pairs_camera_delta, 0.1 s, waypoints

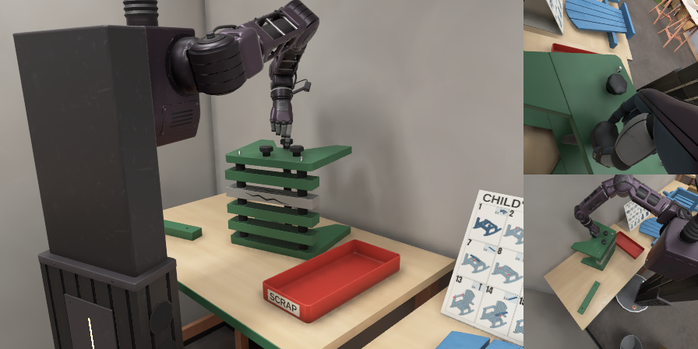R 74 -102 1314, 4 87 49, -3 50 -87, 19, tips 12 18 104, 13 61 106, 5 37 53, -8 37 47, -18 35 43. Base. Camera 1290, -4 -97 -26

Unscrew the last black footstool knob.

position x=+0 y=+0 z=+1 rotation rx=+0.9 ry=+13.6 rz=+3.3 grip=+1 thumb thumb_x=+0 thumb_y=-2 thumb_z=+0 index index_x=+0 index_y=+2 index_z=+0 middle middle_x=+0 middle_y=+0 middle_z=+0 ring ring_x=+0 ring_y=-1 ring_z=+0 little little_x=+1 little_y=-1 little_z=+0 | base forward=+1 left=+0 turn_left=+0.0
